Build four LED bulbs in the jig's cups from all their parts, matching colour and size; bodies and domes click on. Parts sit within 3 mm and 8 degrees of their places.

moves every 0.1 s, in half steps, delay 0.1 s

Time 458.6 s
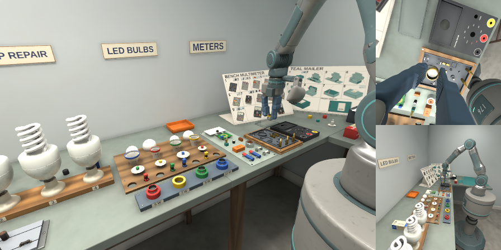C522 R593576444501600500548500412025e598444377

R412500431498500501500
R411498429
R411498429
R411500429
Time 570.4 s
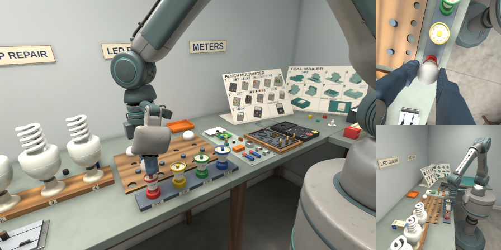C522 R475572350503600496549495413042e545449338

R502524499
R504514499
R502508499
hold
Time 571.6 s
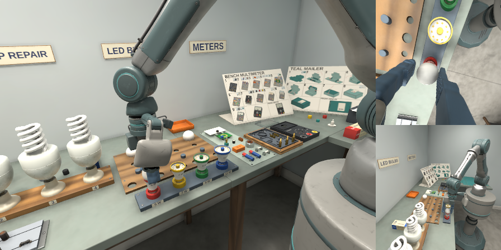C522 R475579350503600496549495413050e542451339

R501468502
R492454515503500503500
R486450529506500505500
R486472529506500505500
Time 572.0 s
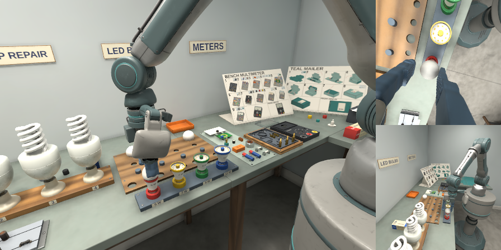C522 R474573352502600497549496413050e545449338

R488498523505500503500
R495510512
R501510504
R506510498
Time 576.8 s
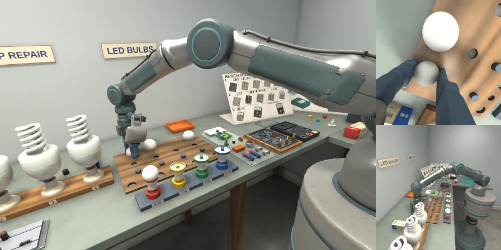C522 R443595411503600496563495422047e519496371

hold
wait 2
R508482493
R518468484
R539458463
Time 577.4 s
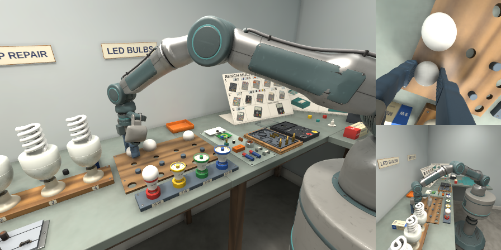C522 R444594410503600496563495422047e519495371

R557458442
R570458428
R573462425
R575464424
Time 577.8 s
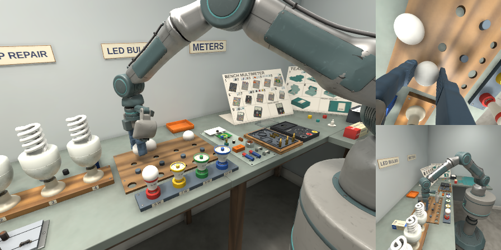C522 R454586400503600497563496422047e527476364

R575464424497500499500
R575464424
R575464424
R575464424
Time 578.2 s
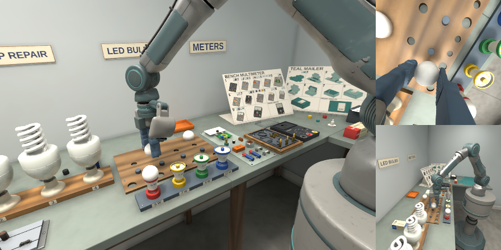C522 R473578382503600496563496422047e539459355

R573466425
R572468427
R568472431
R551482449
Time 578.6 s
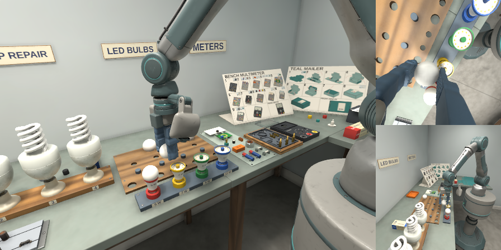C522 R488572366503600497563496422047e552446345

R532494467
R514500485
hold
hold
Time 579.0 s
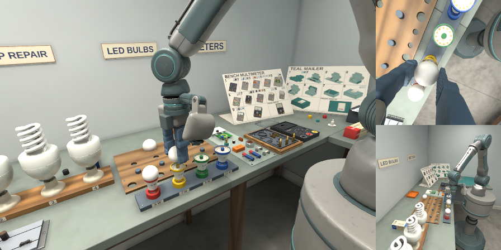C522 R494571360503600496563495422047e558442341

hold
hold
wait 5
R502512499
R502526499
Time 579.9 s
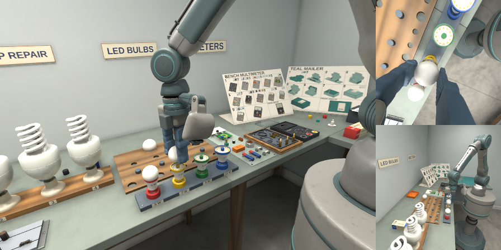C522 R494571360503600496563495422047e558442341

R502530499
R504524499
R504516499
R504508499
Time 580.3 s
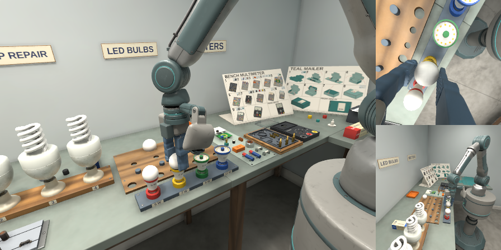C522 R494578360504600496563494422047e554444342

R502502499
R502498499501500502508
hold
R502498499500500500500
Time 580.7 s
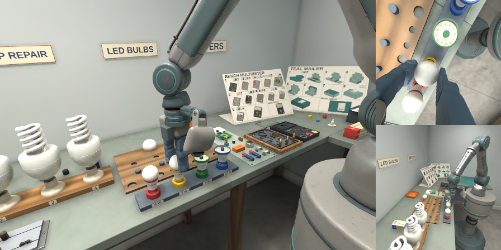C522 R494578360503600496563495422050e553445342

hold
hold
R504496499
R506492498
R503480497
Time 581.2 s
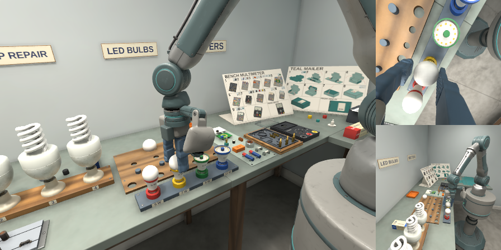C522 R494578360503600496563495422055e553445343

R502468499
R497452505501504502500
R492442513503510501500
R486460523505520503500
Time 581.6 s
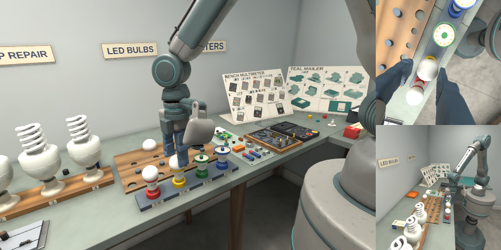C522 R494572361503600496562495422055e557443341

R480486529506524505500
R484504524505518503500
R492508515503510501500
R499508504503504501500
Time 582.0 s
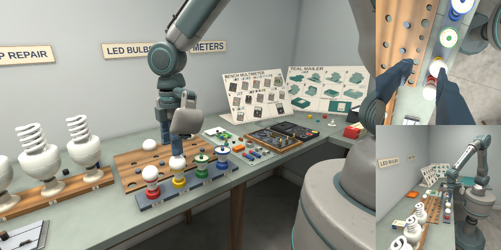C522 R490568366500600499550499413055e558442342

R502508499
R505510496
R508516498
R508524498
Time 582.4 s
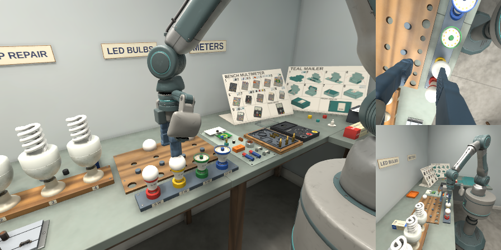C522 R490569367500600500548501412055e557443342

R508528498
hold
hold
hold
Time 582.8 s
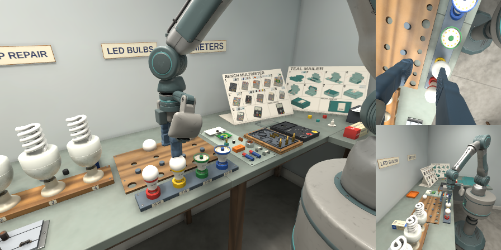C522 R490570367499600500548501413055e557443343

R504510499
R503496501
R503486510
R508480525500500500500
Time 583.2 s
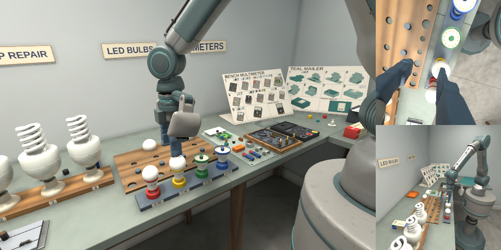C522 R490570367500600500548500413055e557443343

R513488557
R519502588498500501507
R522512604497500499500
R523516606
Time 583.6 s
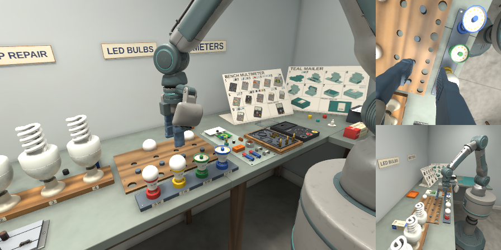C522 R492568382500600499548499413055e557444348

R520518605499500498500
R520520605
R521520607500500500500
R523518606500500500500
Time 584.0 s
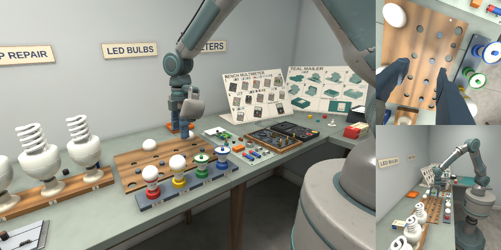C522 R496573405501600497548497413062e555449360

R523518606
R522520604499500498500
R521522602
R519524595
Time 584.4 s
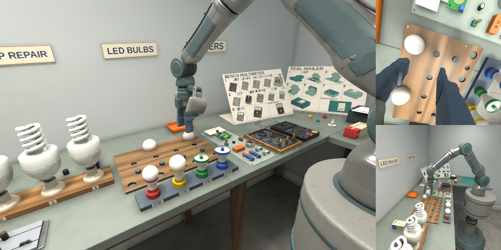C522 R500578428502600495548495413062e553458374

R514524567502500499500
R507522537
R504512513
hold
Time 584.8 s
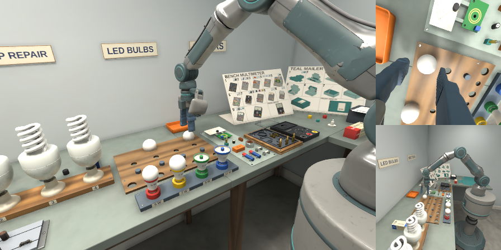C522 R502583441503600495548494413062e552466384

hold
hold
hold
hold
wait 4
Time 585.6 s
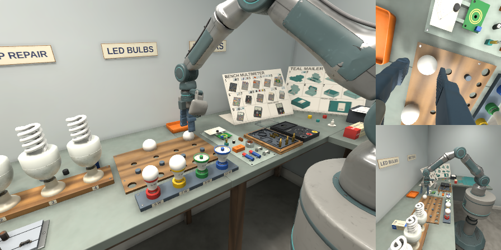C522 R502583441503600496548495413062e552466384

hold
R502510499
R502526499
R502542499
R502550499
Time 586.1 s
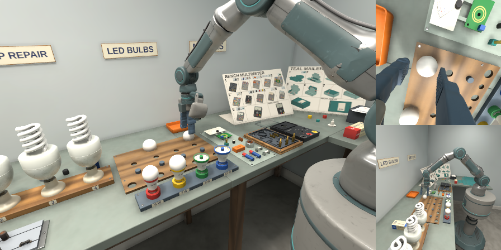C522 R502587441503600496548495413062e551467385

R501540497
R503524497
hold
R504500499
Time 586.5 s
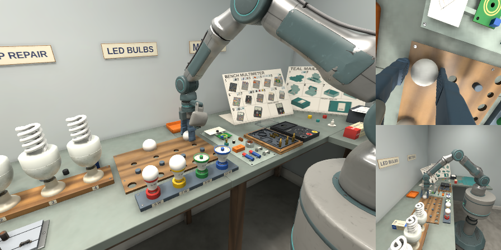C522 R502595441503600496548495413062e549471387

R502498499500500500488
hold
hold
hold
hold
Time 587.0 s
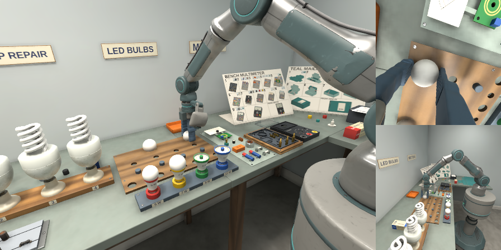C522 R502595441503600496548495413053e549472388

hold
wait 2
R503484491
R506470477
R509460449
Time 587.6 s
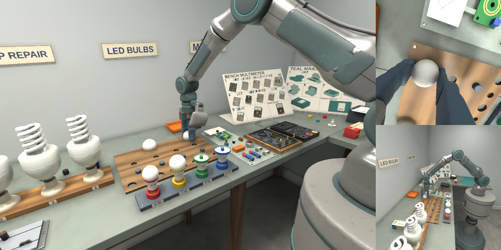C522 R502594440503600495548495413052e549471387

R511458421
R514458403
R514460397
R515462395
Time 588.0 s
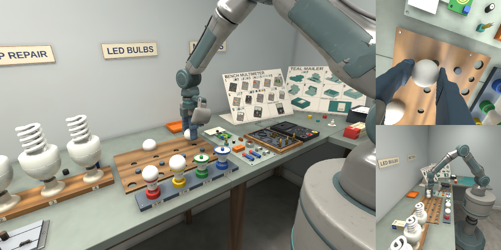C522 R504586425502600496548495413052e553459377

R515464395
R516464397
R516464397
R514464395
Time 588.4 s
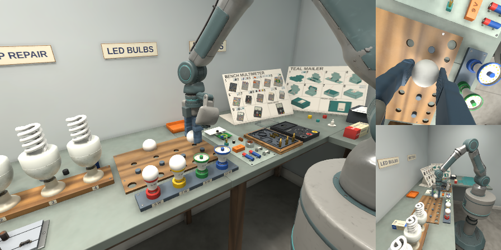C522 R507579402503600496548496413052e558448362

R514464395
R516466397
R516470403
R511482427
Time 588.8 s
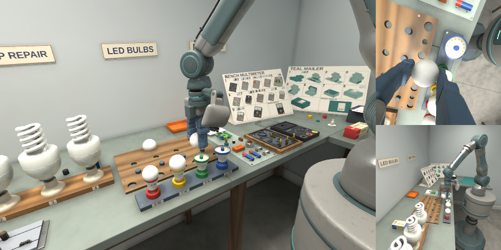C522 R511572380503600497548496412052e566440348

R505494456
R502500480
hold
R504498499498500501500
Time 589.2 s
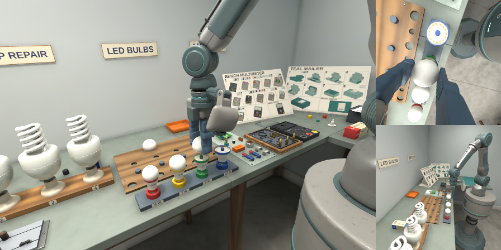C522 R512570369503600496548495413052e569438343

hold
hold
R502496499
hold
hold
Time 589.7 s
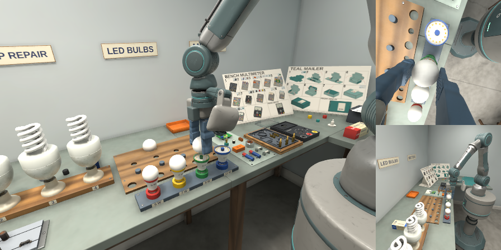C522 R512570369503600495548495413052e569438343

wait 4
R502512499
R502526499
R502530499
R504526499
